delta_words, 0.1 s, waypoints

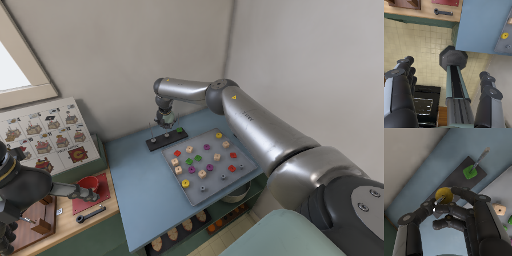R -143 595 685, -10 93 35, 97 17 -17, 0, tips 0 -30 145, 23 15 147, 0 -15 123, -23 -20 110. L -289 361 129, 0 100 0, 85 0 53, 126, tips 0 76 145, 23 -74 147, 0 -74 147, -23 -74 147. Base. Head -32 42. Camera 726, 0 67 74, 100 0 0

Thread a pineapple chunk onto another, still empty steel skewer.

R right 2 down 71 near 1 tipaway 0 open 1t500502500i500497499m500500500r500500500 L right 0 B500500500 E503501
